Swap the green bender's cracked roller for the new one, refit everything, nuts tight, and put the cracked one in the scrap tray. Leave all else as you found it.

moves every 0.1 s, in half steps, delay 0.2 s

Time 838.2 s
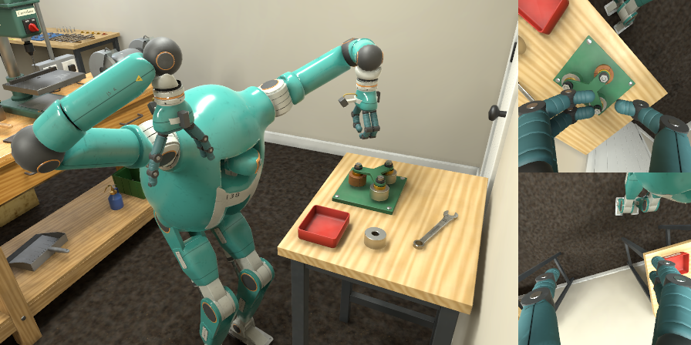C530 R451607446500600500568500573126t500425646i512574647m488574647e388584429 L569637536500600500479500598024t500521629i512480631m488480631e574593610

hold
L500490502
L500484500
L500492500500502500500
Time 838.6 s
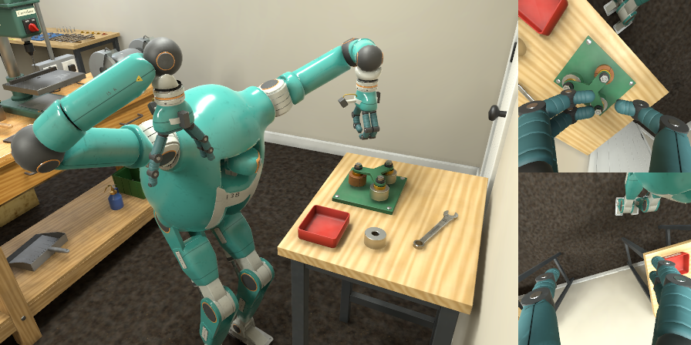C530 R451607446499600500568500573126t500425646i512574647m488574647e388584429 L569637536500600500480500598024t500521629i512480631m488480631e575593610

L500508500500504500500
L500530500500506500500
L500552500500510500500
L500570500500514500500
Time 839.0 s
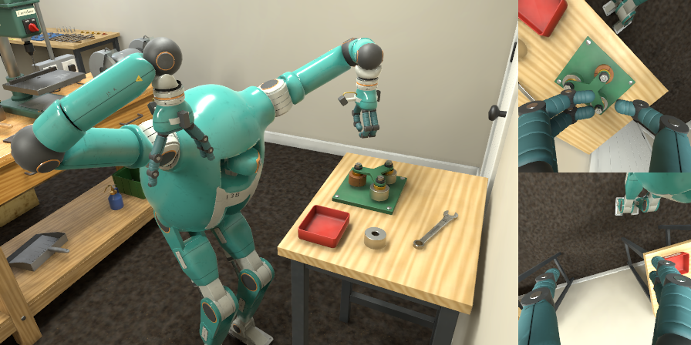C530 R451607446500600500568500573126t500425646i512574647m488574647e388584429 L569637536500600500482500598024t500521629i512480631m488480631e575593610

L500578500500516500500
L500568500500514500500
L500552502500512498500
L500534500
